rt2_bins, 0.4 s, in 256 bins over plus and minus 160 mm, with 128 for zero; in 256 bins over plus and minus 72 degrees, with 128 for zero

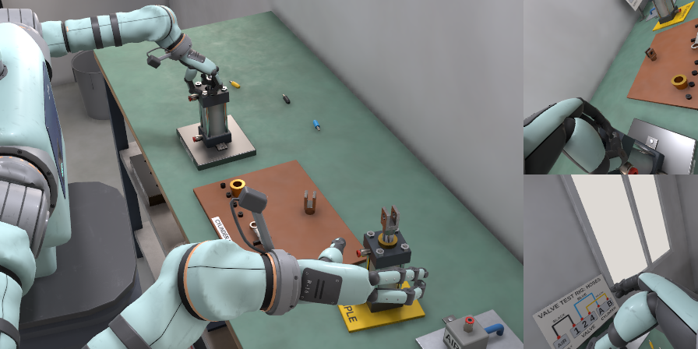R 410 -417 491, 72 57 -39, 63 -77 4, 81, tips 13 -10 103, 18 89 104, 3 90 105. L 368 489 162, 0 0 -100, -95 30 0, 3, tips 17 -28 90, 15 -49 92, 6 -38 53. Base. Camera 161 -938 1066, 18 76 -62, 97 -25 -3

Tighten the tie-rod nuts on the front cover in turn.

0 128 128 128 128 128 128 0 128 128 128 128 128 128 128 128 128 128 128 128 128 128 107 255 128 128 128 128 128 128 128 128 128 128 128 128
